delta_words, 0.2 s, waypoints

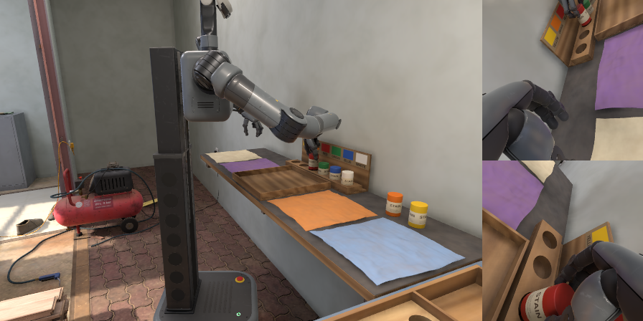R 326 323 1333, 25 97 3, -11 0 99, 37, tips 17 18 124, 26 71 125, 6 70 125, -14 43 56. L 61 282 1723, 5 100 8, -88 1 48, 54, tips 17 -12 124, 27 -82 125, 6 -82 125, -13 -40 67. Base. Camera 1218, 0 25 97, 100 1 0

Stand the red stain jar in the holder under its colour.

R right 0 close 14t502519497i499491498m500492497r500500500 L right 0 close 1t500500500i500499500m500500500r500500500 B500500500
